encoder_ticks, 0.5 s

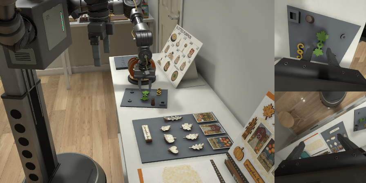R joints 150 40 -134 110 -78 40 146, 453 -358 442, 0 0 -100, 0 100 0, 110. L joints 90 12 -120 87 -60 2 -102, 533 126 60, 0 0 -100, -100 -4 0, 43. Torso joints 789. Base. Camera 707 -1207 783, -14 86 -48, 99 15 -2
3757,2506,529,3294,1162,2506,3712,110,3075,2182,681,3035,1364,2071,885,43,789,0,0,2048

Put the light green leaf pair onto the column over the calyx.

3757,2506,529,3293,1162,2506,3712,110,3064,2181,678,3027,1373,2061,879,43,789,0,0,2048
